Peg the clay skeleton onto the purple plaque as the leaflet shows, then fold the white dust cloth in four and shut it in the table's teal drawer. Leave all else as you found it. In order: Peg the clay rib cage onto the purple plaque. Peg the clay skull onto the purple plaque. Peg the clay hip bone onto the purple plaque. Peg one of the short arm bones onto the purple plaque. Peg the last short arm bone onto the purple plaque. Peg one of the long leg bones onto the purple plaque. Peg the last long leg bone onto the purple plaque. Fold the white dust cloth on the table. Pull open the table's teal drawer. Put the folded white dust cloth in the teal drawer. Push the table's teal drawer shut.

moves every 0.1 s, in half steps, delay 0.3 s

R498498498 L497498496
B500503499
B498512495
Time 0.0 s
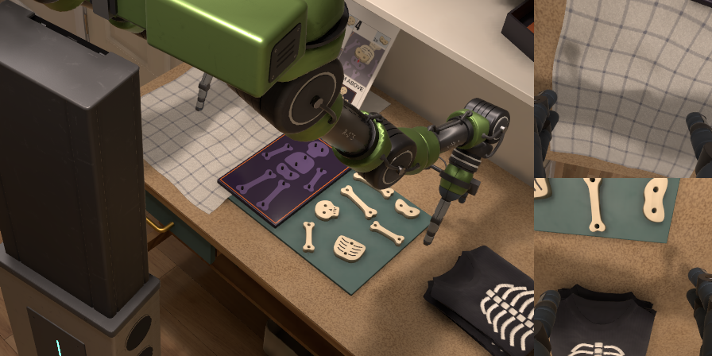C547 R620832541500600500553500585126t500425646i512574647m488574647e567747502 L497832631500600500447500415126t500575645i512426647m488426647e464741579

B497525489
B496538484
B495549480
R488492502 L488498502 B493557478
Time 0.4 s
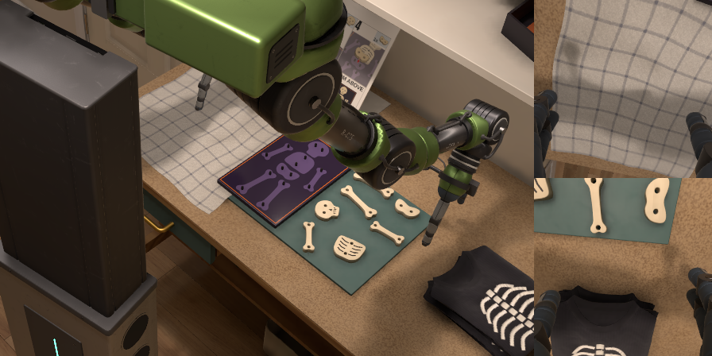C547 R619832540499600500554500584126t500425646i512574647m488574647e566747503 L496832632499600500446500416126t500575645i512426647m488426647e463741579

B493562475
B493564474
B494564473
B494560475
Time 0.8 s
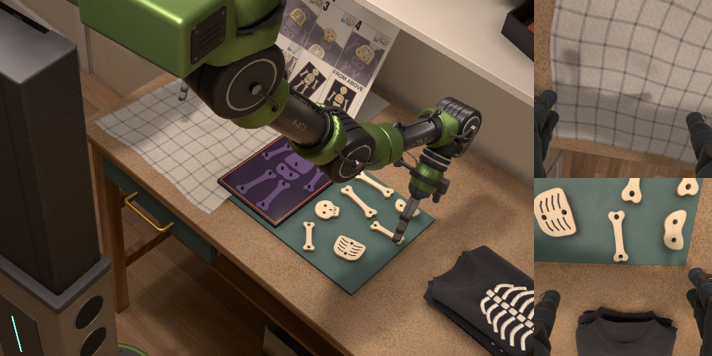C547 R602831541500600500559500581126t500425646i512574647m488574647e549748505 L485832640500600500441500419126t500575645i512426647m488426647e451741588

B494555477
B494547481
B496537485
B497525490
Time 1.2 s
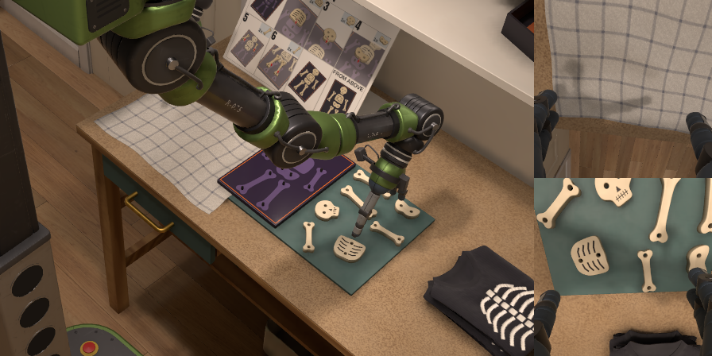C547 R583831542500600500565500576126t500425646i512574647m488574647e528747511 L474832649500600500435500424126t500575645i512426647m488426647e436740601

B499513494
hold
hold
hold
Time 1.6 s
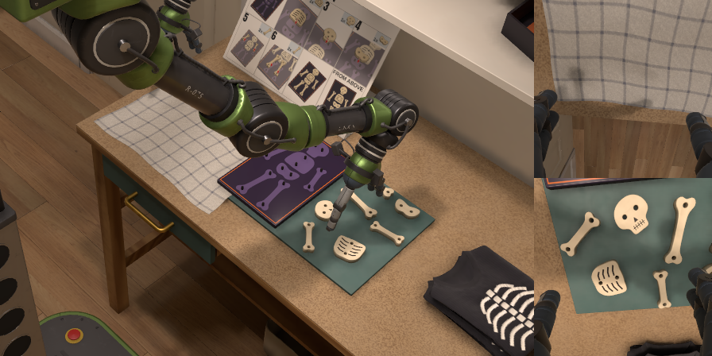C547 R572831544500600500568500573126t500425646i512574647m488574647e515747515 L468832656500600500432500426126t500575645i512426647m488426647e427741609

hold
hold
hold
hold
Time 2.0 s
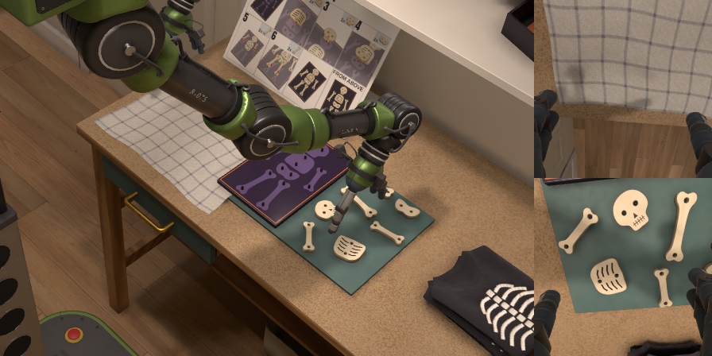C547 R574832543499600500568500573126t500425646i512574647m488574647e514747515 L470831655499600500432500427126t500575645i512426647m488426647e427741610

hold
hold
R501498494500492500500t500501500i500499500m500499500 L501496494500492500500
R502494491500484500500t500510500i500490500m500490500 L504496489500484500500
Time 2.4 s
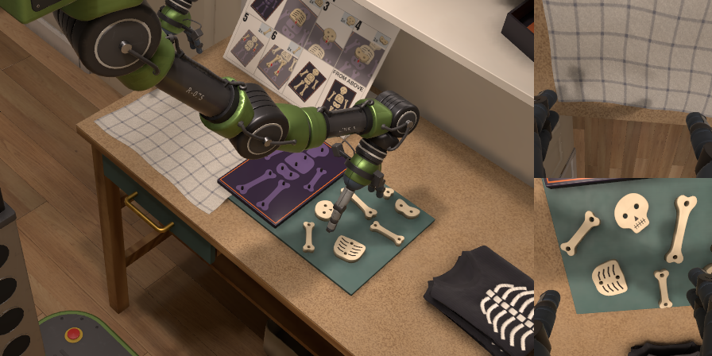C547 R573831544500600500568500573126t500425646i512574647m488574647e514747515 L468832655500600500432500427126t500575645i512426647m488426647e427741610

R505488485500470500500t500512500i500488500m500488500 L509494484500468500500
R509484480500458500500t500511500i500489500m500489500 L514490477500456500500
R508480476500448500500t500510499i500490499m500490499 L519486472500446500500
R510476476500444500500t500511500i500489500m500489500 L519482470500440500500
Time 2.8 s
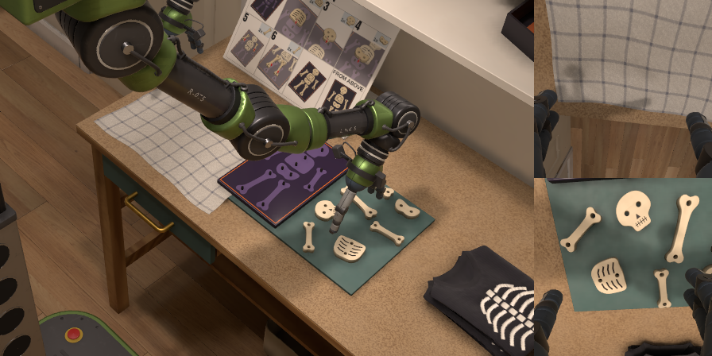C547 R574831543499600500564500577120t500430646i512568647m488568647e514748515 L469831654500600500436500423126t500575645i512426647m488426647e426741610

R508470478500444498500t500511500i500489500m500489500 L519476468500440498500
R506468479500444498500t500511500i500489500m500489500 L519470468500440498500
R505464481500442498500i500495500m500495500 L517464468500440498500
R505462483500442500500t500501500 L515460469500438500500
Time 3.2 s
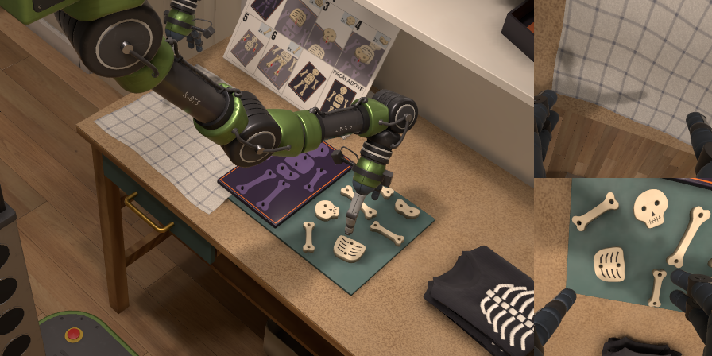C547 R576828539499600500541500591093t500444646i512554647m488554647e511750513 L473829651499600500461500408126t500575645i512426647m488426647e425744607

R501460486498442500500t500505500i500496500m500496500 L510454468500438500500
R502458487498442500500t500515498i500487499m500487499 L508450466500438500500
R498456490500442500500t500504500i500497500m500497500 L506444466500440498500
R496454491500442500500t500497500i500502500m500502500 L504438467498440498500
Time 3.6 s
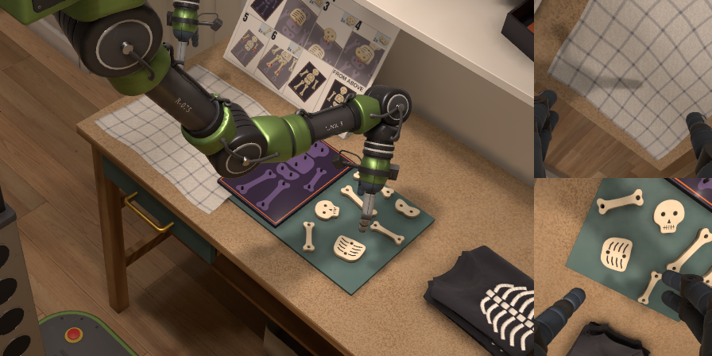C547 R577823537500600501510499600079t500452646i512547647m488547647e505755510 L476824646500600500494500400126t500575645i512426647m488426647e420750602

R495450493500444498500 L500432465498440498500
R493448495500444498500 L496428466498438500500
R492446499500444498500 L491424465500438500500
R490446500500442500500 L490418465500440500500
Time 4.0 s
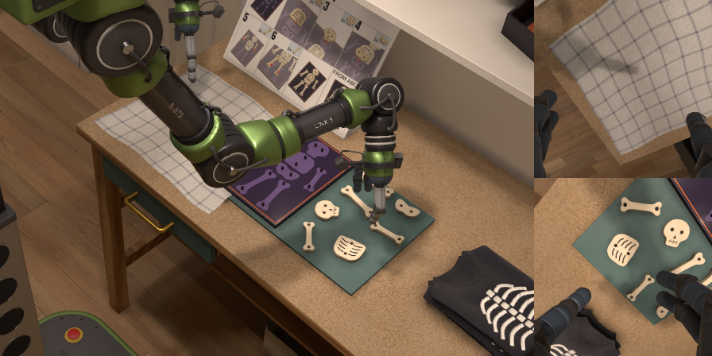C547 R577816535499600500478500597070t500456646i512543647m488543647e500758508 L478815641500600500527500404126t500575645i512426647m488426647e414756595

R486446503500442500500 L485414462500440500500
R484446503500446500500 L481412463500442500500
R484454503500454500500 L482424469498452500500
R488462502500466500500 L483440477498464500500
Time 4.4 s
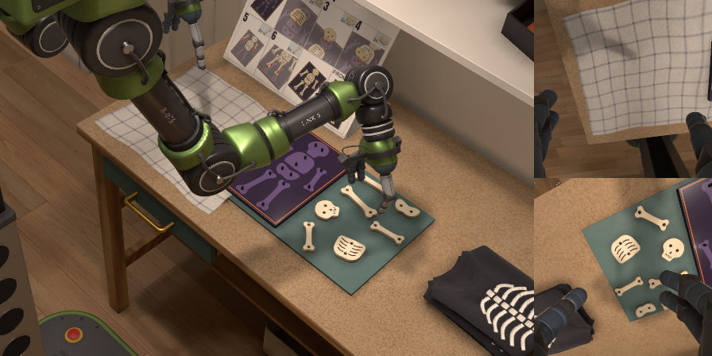C547 R576808535500600500448500586074t500454646i512545647m488545647e494761505 L477803635500600500558500419126t500575645i512426647m488426647e408761589

R492478501500478500500 L489464486498478500500
hold
hold
hold
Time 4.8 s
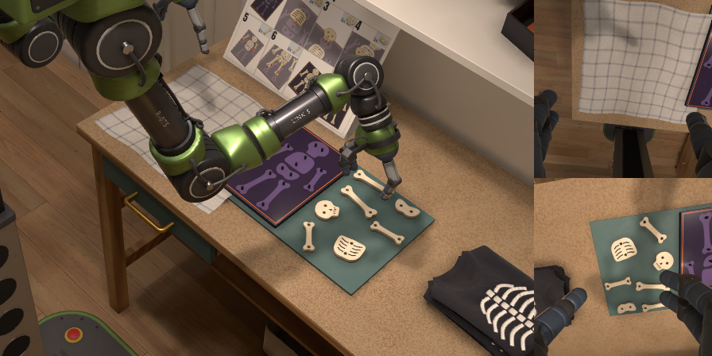C547 R574801535500600500429500570074t500454646i512545647m488545647e490763503 L474791631500600500577500436126t500575645i512426647m488426647e404764584

L498498498
hold
hold
R496498499
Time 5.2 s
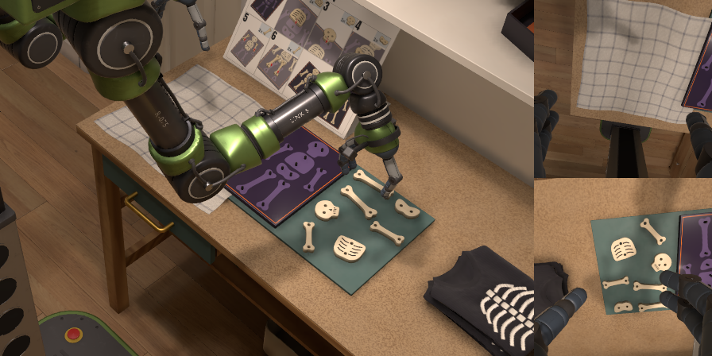C547 R574800536500600500427500568074t500454646i512545647m488545647e490764503 L474790630500600500579500439126t500575645i512426647m488426647e403764583

R496496499 L496498499
hold
hold
R496498499 L496498499
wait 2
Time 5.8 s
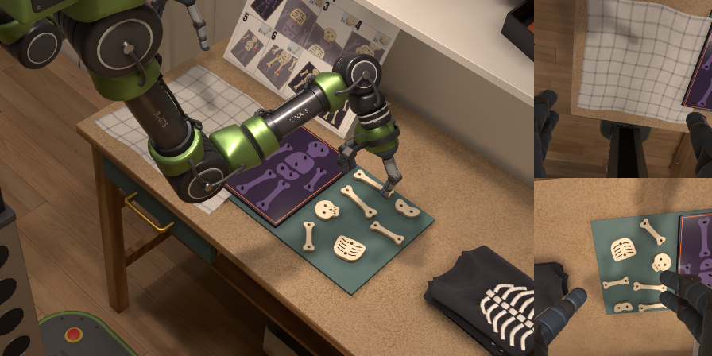C547 R574800536500600500427500568074t500454646i512545647m488545647e490764503 L474790630500600500579500439126t500575645i512426647m488426647e403764583

hold
R498502500 L498502498
R498510500e503510504 L498510498e500510500
R498522500e503524504 L498524498e500524500
R498538498e502540502 L498540498e502540502
R498552498e502550502 L498552500e500550500
R500566498e500554500 L498566500e500556498
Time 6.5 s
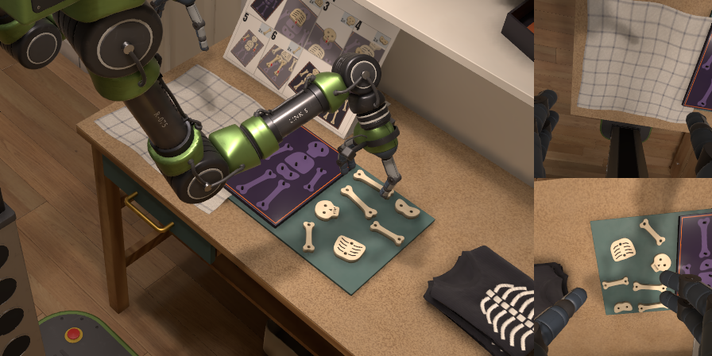C547 R574800536500600500427500568074t500454646i512545647m488545647e490764503 L474790630500600500579500439126t500575645i512426647m488426647e403764583

R498564498e500556500 L498564500e500556498
R498560498e502556502 L498560498e500556500
R498554498e502556502 L498554498e502556500
R498554498e502556502 L498554498e502556500
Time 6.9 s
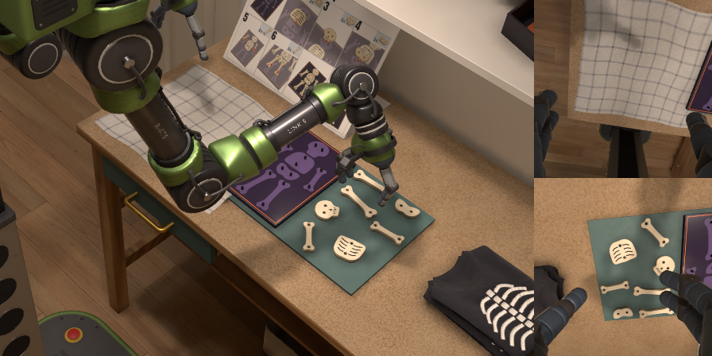C547 R574808536500600500427500568074t500454646i512545647m488545647e489771503 L474798630500600500579500439126t500575645i512426647m488426647e403771583

R498554500e502556502 L500554498e502556502
R498554500e502556502 L500556498e502556502
R498554500e502556502 L500556498e502556502
R498554498e502556502 L498554500e500556502
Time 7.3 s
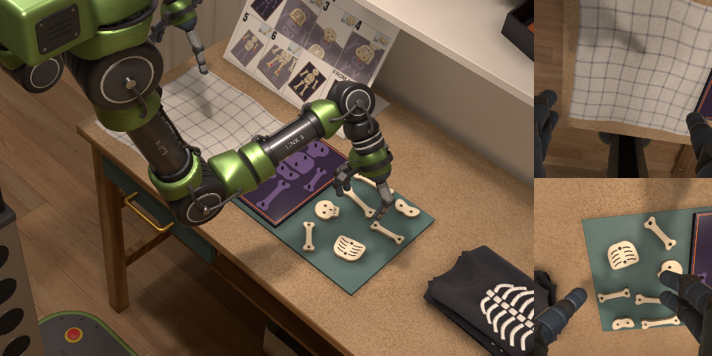C547 R574818536500600500427500568074t500454646i512545647m488545647e489780502 L473808630500600500579500439126t500575645i512426647m488426647e403781583

R498554498e502556502 L498554500e500556502
R498554498e502556502 L498554500e500556502
R498554498e502556502 L498554498e500556502
R498554498e502556502 L498554498e500556500
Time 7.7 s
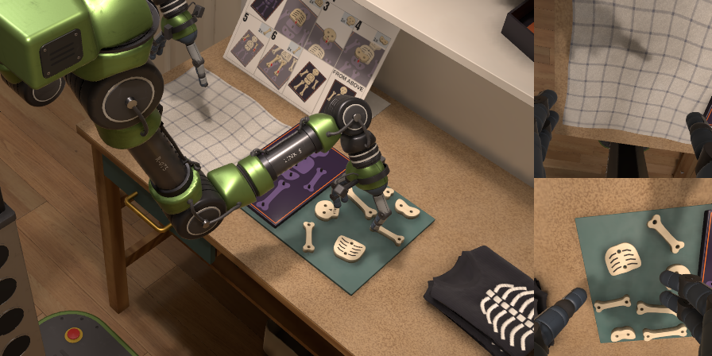C547 R574827536500600500427500568074t500454646i512545647m488545647e489789502 L474817630500600500579500439126t500575645i512426647m488426647e403790583

R500550500e503554504 L498550498e502556502
R500540500e505554503 L498542498e503554504
R500526500e505538503 L498526500e505538503
hold
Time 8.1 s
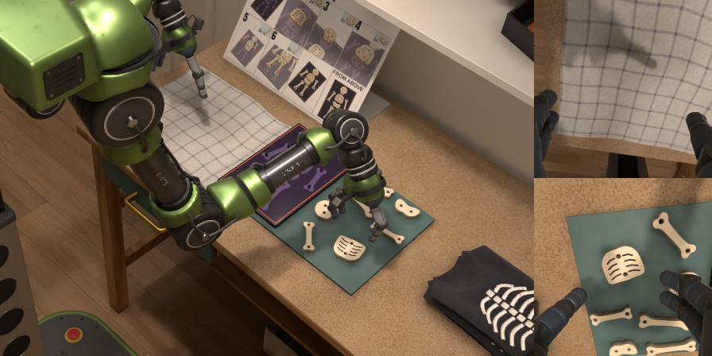C547 R573836536500600500427500568074t500454646i512545647m488545647e489798502 L474826630500600500579500439126t500575645i512426647m488426647e403799583

hold
hold
hold
R498518498
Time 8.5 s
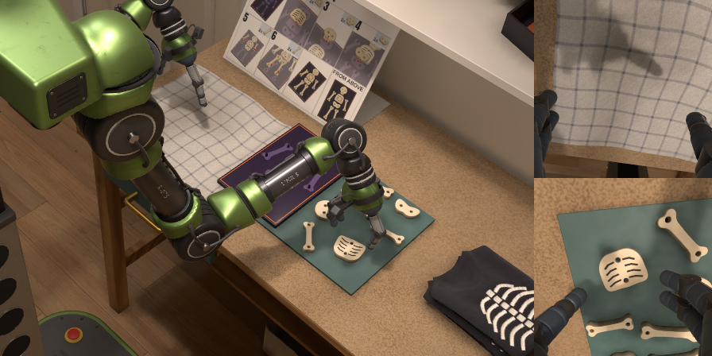C547 R574841536500600500427500568074t500454646i512545647m488545647e490805503 L474831630500600500579500439126t500575645i512426647m488426647e403806583

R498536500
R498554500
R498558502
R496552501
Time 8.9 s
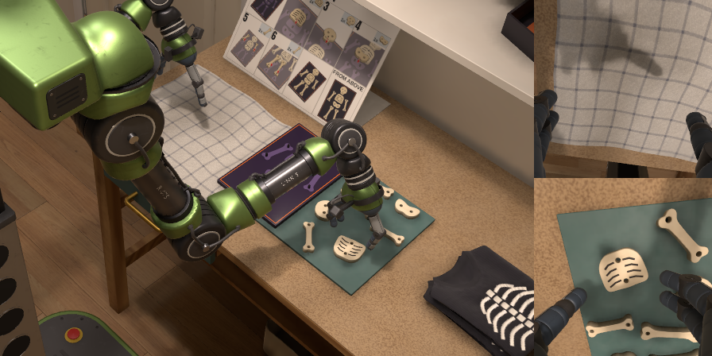C547 R574842536500600500427500568074t500454646i512545647m488545647e490805503 L473831630500600500579500439126t500575645i512426647m488426647e403806583

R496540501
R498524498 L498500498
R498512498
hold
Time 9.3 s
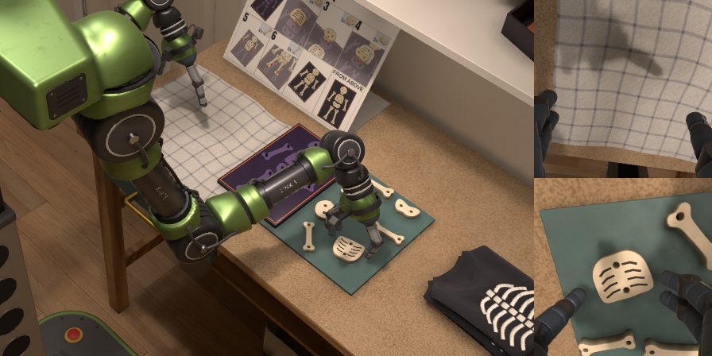C547 R574851536499600500427500568075t500454646i512545647m488545647e489806502 L474831630500600500579500439126t500575645i512426647m488426647e403806583

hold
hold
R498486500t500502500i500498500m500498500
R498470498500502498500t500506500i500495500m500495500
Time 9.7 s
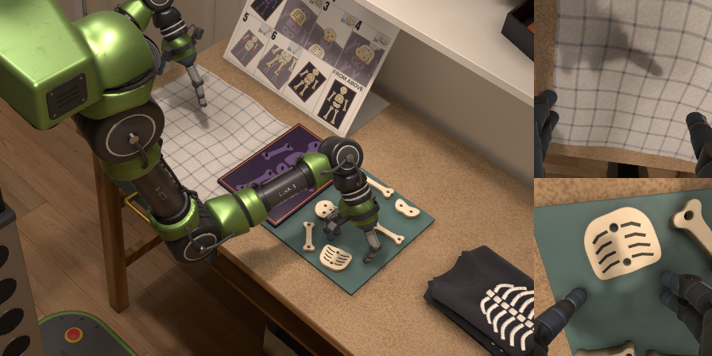C547 R574854536500600500427500568075t500454646i512545647m488545647e488806502 L473831630500600500579500439126t500575645i512426647m488426647e403806583

R493442493500506498500t500508500i500494500m500494500
R483428485500512500500t500499500i500501500m500501500
R466444472500526500500
R454474460500536500500i500503500m500503500
R452498458498538500500
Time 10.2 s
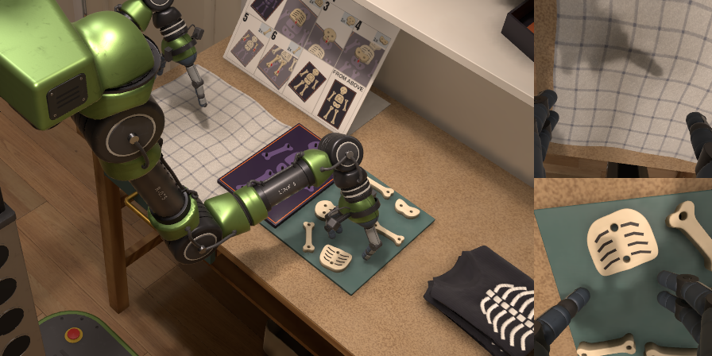C547 R573850536500600500428500569066t500458646i512542647m488542647e488806502 L474832630500600500579500439126t500575645i512426647m488426647e403806583

R461506465498530500500
R476506478500520500500
R488504490500510500500
hold
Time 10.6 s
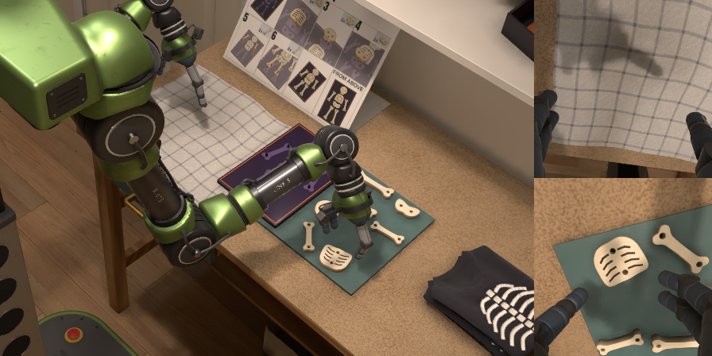C547 R568844531500600500440500580072t500455646i512544647m488544647e485807500 L473832630500600500579500439126t500575645i512426647m488426647e403806583

hold
R498498498
hold
R498506498
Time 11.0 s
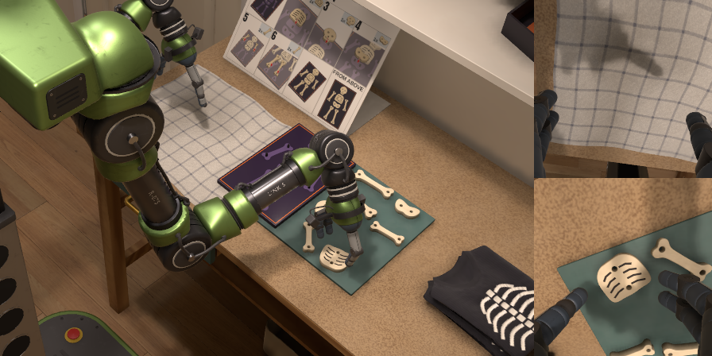C547 R565845528500600500447500585072t500455646i512544647m488544647e483808499 L473832630500600500579500439126t500575645i512426647m488426647e403806583

R498518498
R498532498500498500500
R496540499
R498540498
R498532500
R498522500
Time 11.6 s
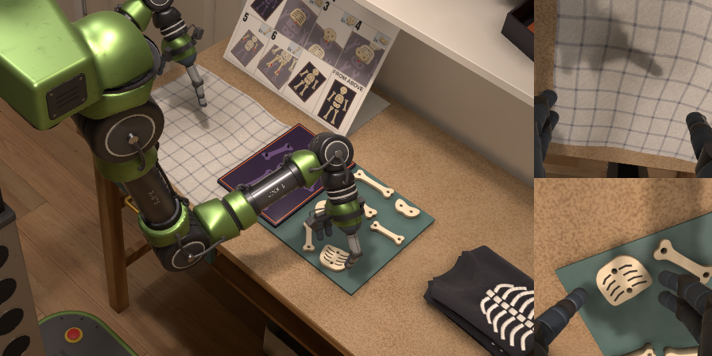C547 R565847528500600500447501584072t500455646i512544647m488544647e483808498 L473832630500600500579500439126t500575645i512426647m488426647e403806583

hold
hold
R498500498
hold
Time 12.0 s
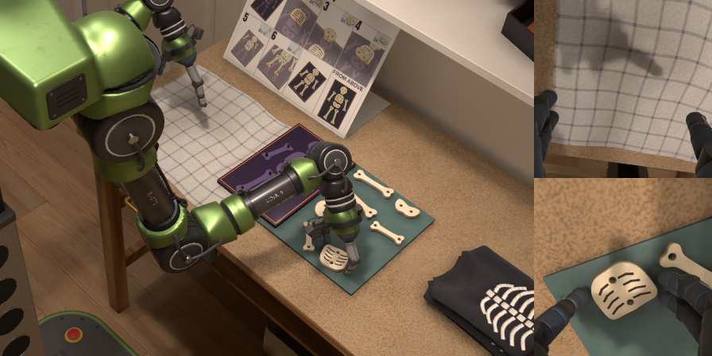C547 R565853528500600500446501584072t500455646i512544647m488544647e482808498 L473832630500600500579500439126t500575645i512426647m488426647e403806583

hold
Rt500505500i500495500m500495500
hold
Rt500505500i500495500m500495500
Rt500501500i500495500m500500499
Rt500505500i500497500m500496500
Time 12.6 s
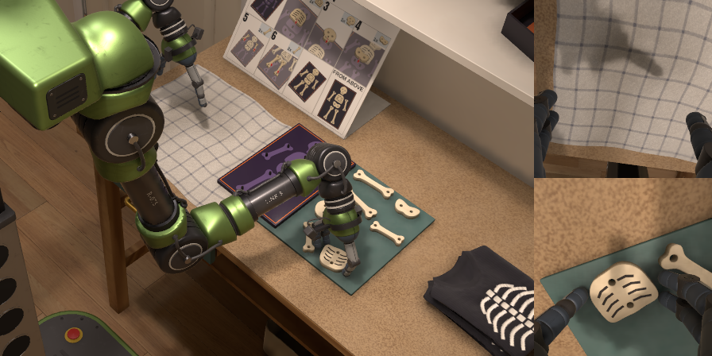C547 R564854528500600500446500584071t500455646i512543647m488543647e482808498 L473832630500600500579500439126t500575645i512426647m488426647e403806583

Rt500510498i500494499m500492499
Rt500514498i500492499m500488499
hold
R498492498502500498500t500514498i500490498m500485498
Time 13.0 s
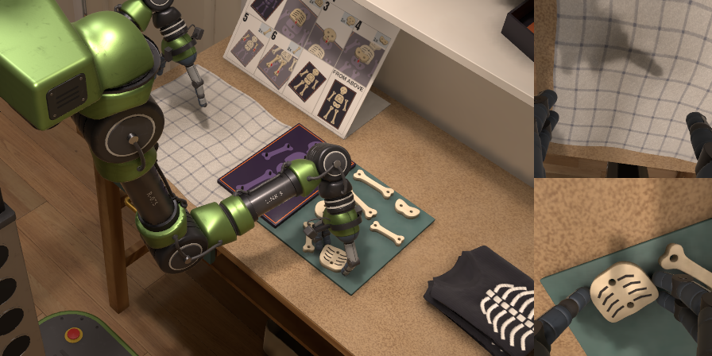C547 R564854528500600500446500584064t500458646i512537647m488542646e482808498 L473832630500600500579500439126t500575645i512426647m488426647e403806583

R498478498504500491500
R496456501508504486500
R495432505509510482500i500491499
R492426514511520482500
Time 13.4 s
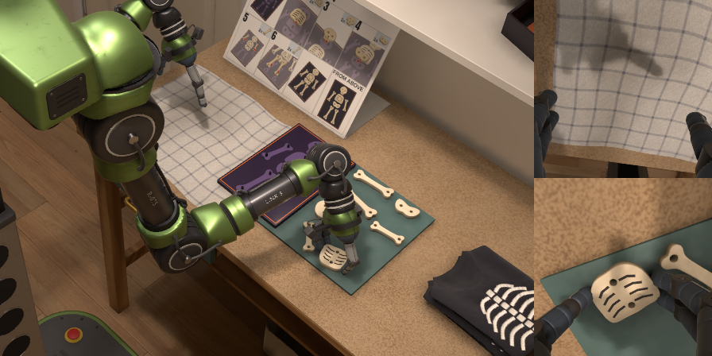C547 R564853528500600500446500584061t500461645i512537646m488541646e482809497 L473832630500600500579500439126t500575645i512426647m488426647e403806583

R490438524513536481500
R488458533517548483500
R487474537521554482500
R487480537529556478500
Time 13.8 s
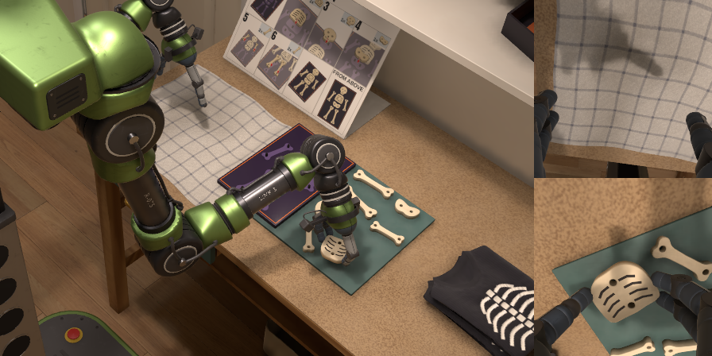C547 R564845529509600504450501587060t500461645i512536646m488541646e479809496 L473832630500600500579500439126t500575645i512426647m488426647e403806583

R485480537537556471500
R484480535543556468500
R484482535548554471500
R486484535549552477500
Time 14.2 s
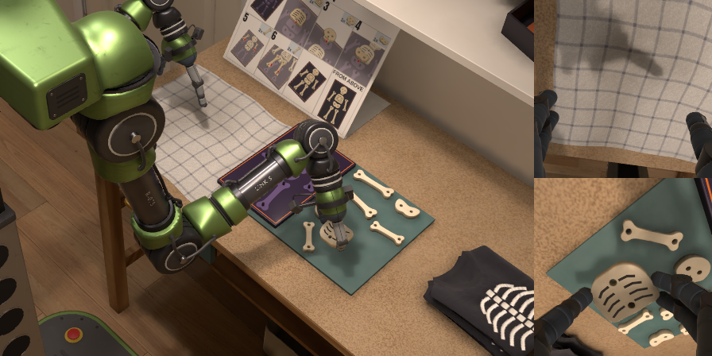C547 R563839535521597511475495597061t500461645i512536646m488541646e479809497 L474832630500600500579500439126t500575645i512426647m488426647e403806583

R487486537550550483500
R487488537551548489500
R487490537550546495500
R487492537549544501500
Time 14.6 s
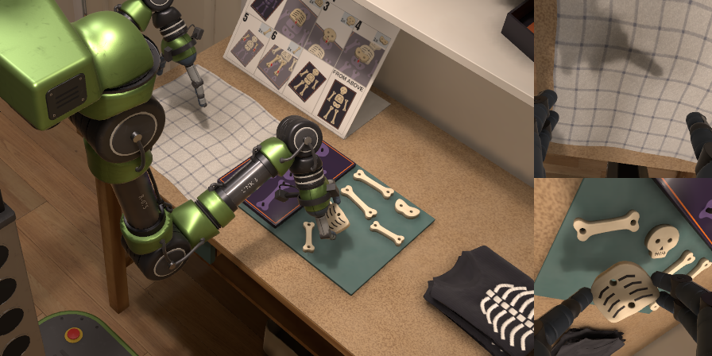C547 R561836541542588524502472596060t500461645i512536646m488541646e473810494 L473831630500600500579500439126t500575645i512426647m488426647e403806583

R488494537548542507500
R490496534543538510500
R491496528535532512500
R492498524529526513500
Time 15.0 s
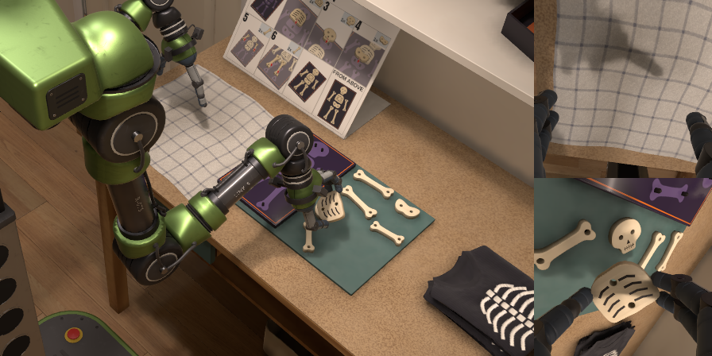C547 R559835547553577534524447581060t500461645i512536646m488541646e470811492 L473832630500600500579500439126t500575645i512426647m488426647e403806583

R494498521525522512500
R493498520523520512500
R493498520521520512500
R493500518519520513500
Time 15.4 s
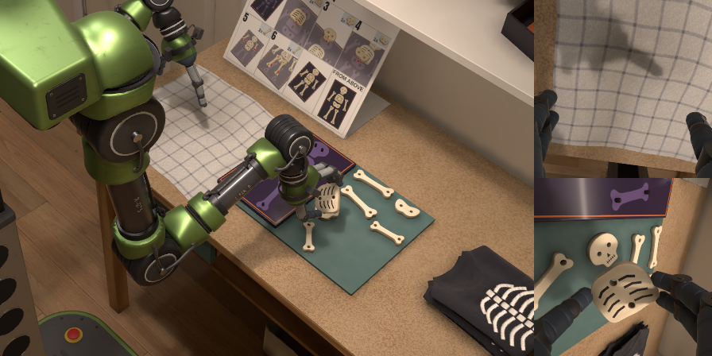C547 R558834553556573539542434562060t500461645i512536646m488541646e470811492 L473832630500600500579500439126t500575645i512426647m488426647e403806583

R493500518519520513500
R493502518519518515500
R493502520517518515500
R495502519517520517500
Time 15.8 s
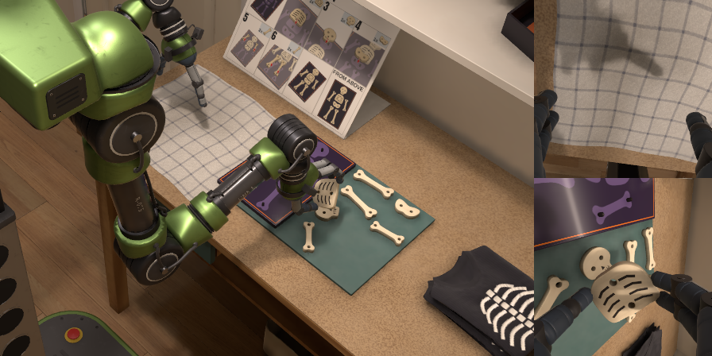C547 R557834556556572541554431549060t500461645i512536646m488541646e471811492 L473832630500600500579500439126t500575645i512426647m488426647e403806583

R495500519517520517500
R494500521518524521500
R491502528521530527500
R490506534523536534500
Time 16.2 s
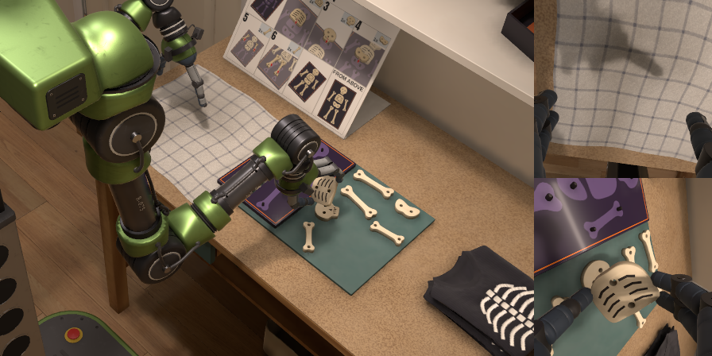C547 R556835559554573542564432536060t500461645i512536646m488541646e472811493 L473832630500600500579500439126t500575645i512426647m488426647e403806583

R491508538519540539500
R491510540516544544500
R492512542511546547500
R492514542505548550500
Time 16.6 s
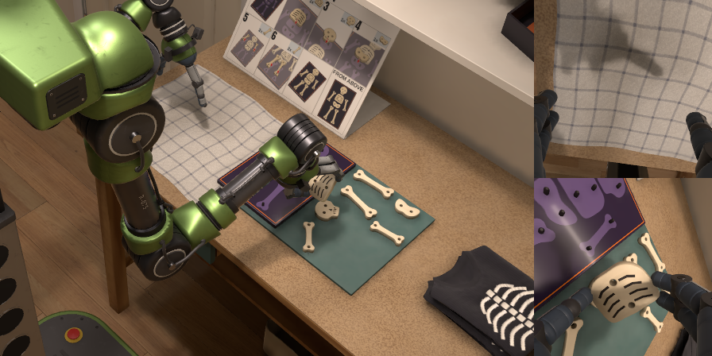C547 R555836564550575542577439517060t500461645i512536646m488541646e475810495 L473832630500600500579500439126t500575645i512426647m488426647e403806583

R492516542500550553500
R492516542493552552500
R491516540493552550500
R489514541493554542500
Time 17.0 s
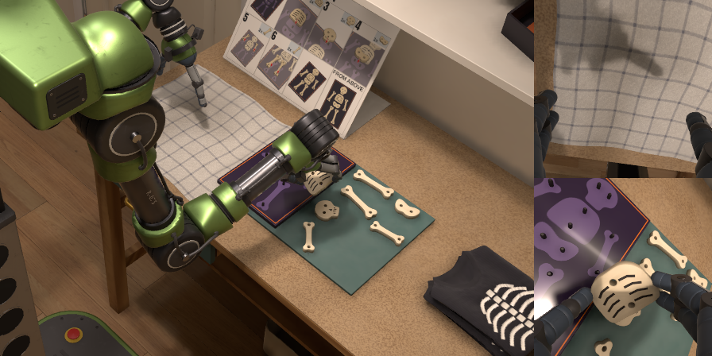C547 R554838570540584536591460492060t500461645i512536646m488541646e481808499 L473832630500600500579500439126t500575645i512426647m488426647e403806583

R489512541496554535500
R489510541497556529500
R489508541499556527500
R489508541498558523500
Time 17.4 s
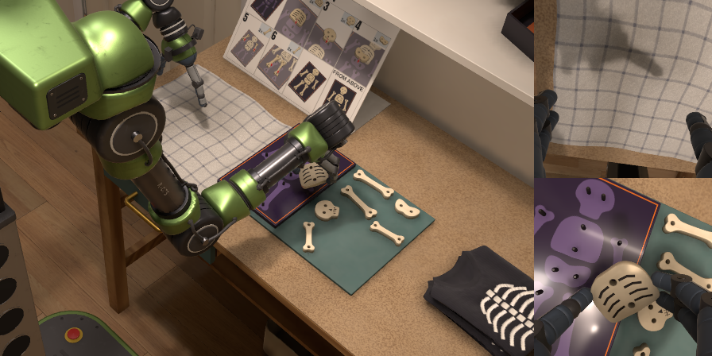C547 R552841577524594523593485466060t500461645i512536646m488541646e489805506 L474832630500600500579500439126t500575645i512426647m488426647e403806583

R489508541498558521500
R489508541495558519500
R491508540495558519500
R491508540493558518500
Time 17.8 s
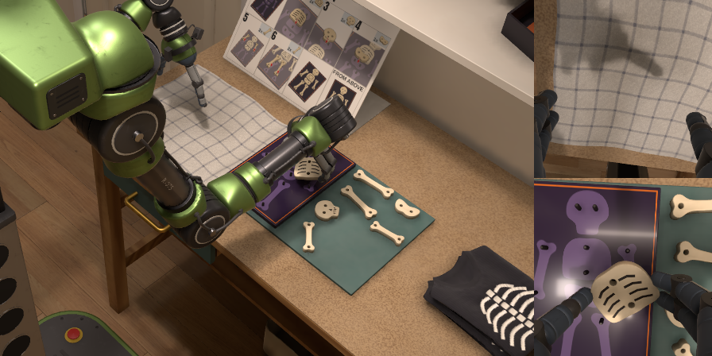C547 R551843583515598515579498439060t500461645i512536646m488541646e491803509 L473832630500600500579500439126t500575645i512426647m488426647e403806583

R489508541493558516500
R490508536490552514500
R491506530490542512500
R493504520490528510500
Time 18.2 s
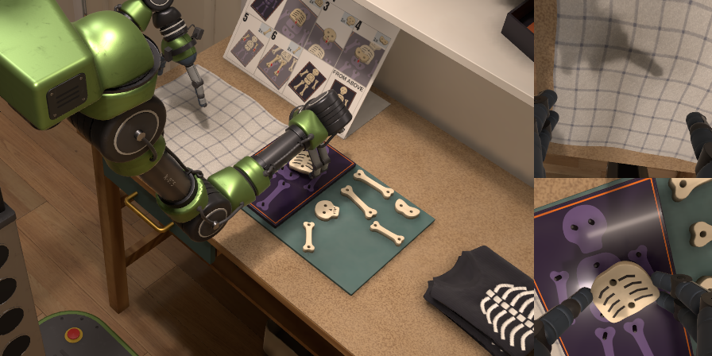C547 R549845590507599508555503417060t500461645i512536646m488541646e492802513 L473832630500600500579500439126t500575645i512426647m488426647e403806583

hold
R499500504
R500500500500502500500
hold
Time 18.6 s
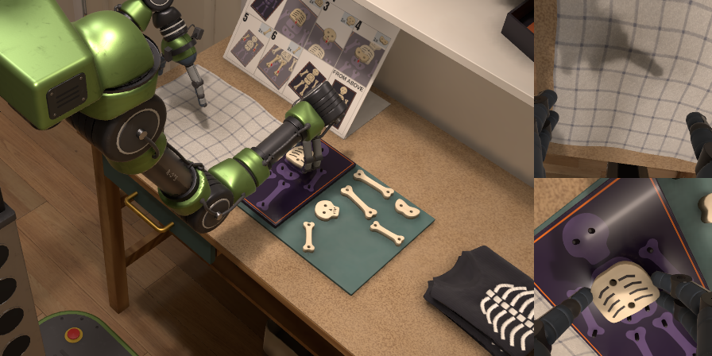C547 R548847595501600501532501405060t500461645i512536646m488541646e492800516 L473832630500600500579500439126t500575645i512426647m488426647e403806583

hold
hold
R498500500
R498504502500502500500
R498508502
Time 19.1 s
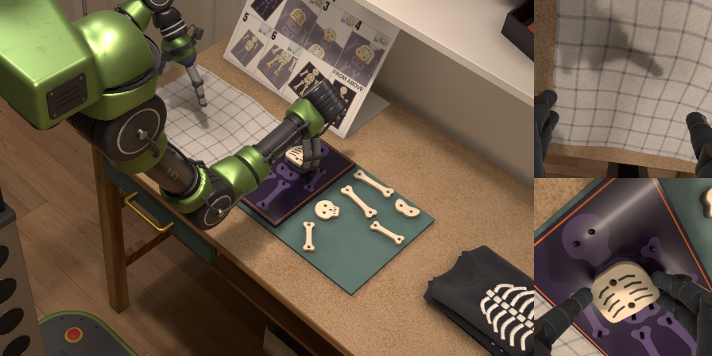C547 R548847596500600500530500404060t500461645i512536646m488541646e493800517 L473832630500600500579500439126t500575645i512426647m488426647e403806583

R498510502
R500510500
R500512498
R500512498
R498512498
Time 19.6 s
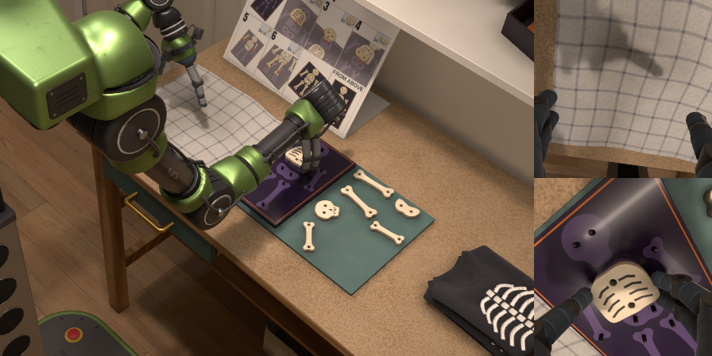C547 R548848596500600500529500404060t500461645i512536646m488541646e493800517 L473832630500600500579500439126t500575645i512426647m488426647e403806583

hold
hold
hold
Rt500510499i500493499m500489499
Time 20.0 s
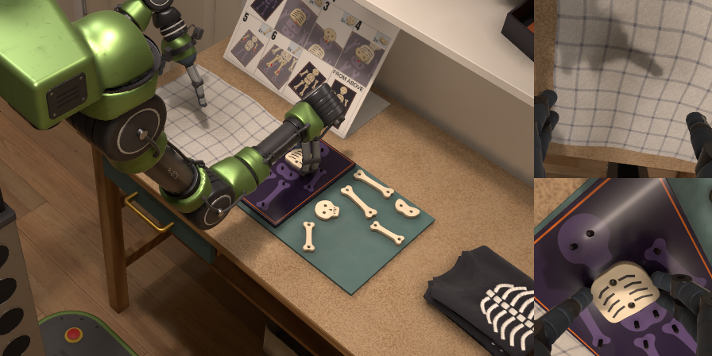C547 R548850596500600500529500404060t500461645i512536646m488541646e493800517 L473832630500600500579500439126t500575645i512426647m488426647e403806583

R498498498t500503500i500498500m500496500
Rt500499500i500501500m500501500
R498496498t500498500i500502500m500502500
R500490498t500497500i500503500m500503500
R500478498t500496500i500504500m500504500
R501460494t500494500i500507500m500505500
R503448485500504500500t500496500m500502500
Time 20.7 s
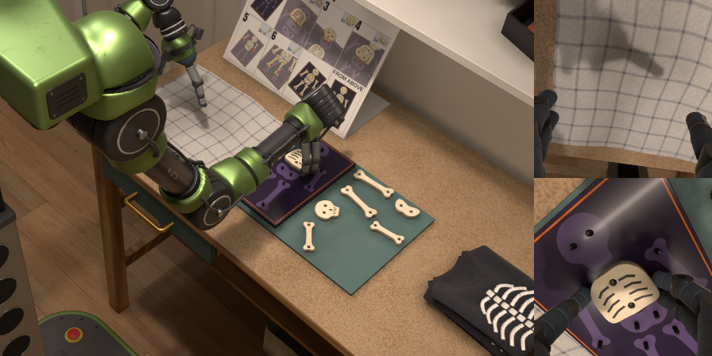C547 R548850596500600500529500404064t500459645i512538646m488542646e493800517 L473832630500600500579500439126t500575645i512426647m488426647e403806583

R514454457500512500500
R526468422500520500500m500499500
R537488393500528500500
R543502378500532500500
